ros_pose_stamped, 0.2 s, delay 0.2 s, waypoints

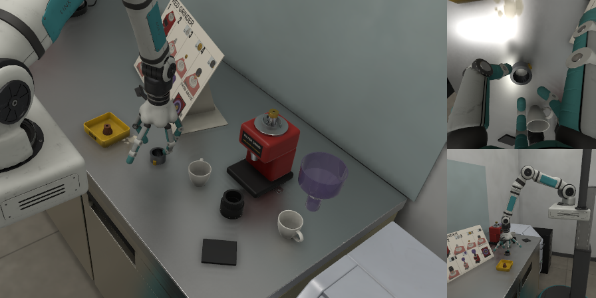R 509 230 66, 0 -1 -100, 60 -80 0, 61, tips 0 -39 147, 111 -36 131, 22 31 147, -23 31 146, -113 -37 129. Base. Camera -45 -662 975, 50 56 -66, 79 -60 9
pose: {position: {x: 0.5086, y: 0.2295, z: 0.0665}, orientation: {x: 0.948, y: 0.318, z: -0.003, w: 0.002}}
gripper: {position: 0.0610}
thumb: {thumb_x: 0.0000, thumb_y: -0.0386, thumb_z: 0.1470}
index: {index_x: 0.1110, index_y: -0.0360, index_z: 0.1309}
middle: {middle_x: 0.0225, middle_y: 0.0312, middle_z: 0.1467}
ring: {ring_x: -0.0228, ring_y: 0.0310, ring_z: 0.1465}
little: {little_x: -0.1126, little_y: -0.0368, little_z: 0.1289}
base: {forward: 0.0000, left: 0.0000, turn_left: 0.000}

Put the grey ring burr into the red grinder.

pose: {position: {x: 0.5078, y: 0.2305, z: 0.0575}, orientation: {x: 0.945, y: 0.328, z: -0.002, w: 0.001}}
gripper: {position: 0.0611}
thumb: {thumb_x: 0.0000, thumb_y: -0.0387, thumb_z: 0.1470}
index: {index_x: 0.1130, index_y: -0.0366, index_z: 0.1288}
middle: {middle_x: 0.0225, middle_y: 0.0313, middle_z: 0.1467}
ring: {ring_x: -0.0221, ring_y: 0.0316, ring_z: 0.1464}
little: {little_x: -0.1126, little_y: -0.0367, little_z: 0.1289}
base: {forward: 0.0000, left: 0.0001, turn_left: 0.000}
